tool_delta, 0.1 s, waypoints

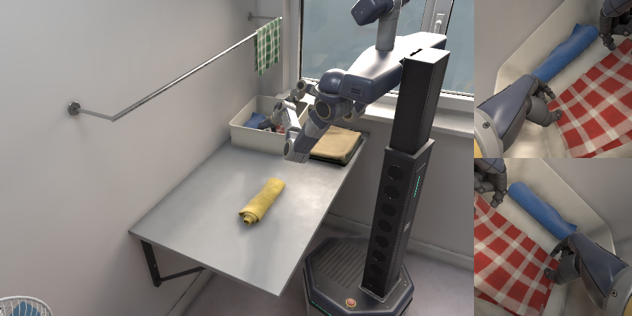R 171 1007 1834, -5 100 -3, -95 -4 29, 16, tips 15 25 124, 15 69 125, 6 43 72, -10 40 66, -22 39 60. L 88 1006 1665, -1 100 6, 82 4 -57, 15, tips 15 -26 124, 15 -68 125, 6 -43 74, -10 -40 64, -22 -40 58. Base. Camera 1808, -4 56 83, 100 7 0

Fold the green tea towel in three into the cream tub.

R499504500500500500503t500498500i500502500m500500501r500500500l500500500 L500497501500501500503t500503500i500497500m500500500r500500500l500500500 B500500500
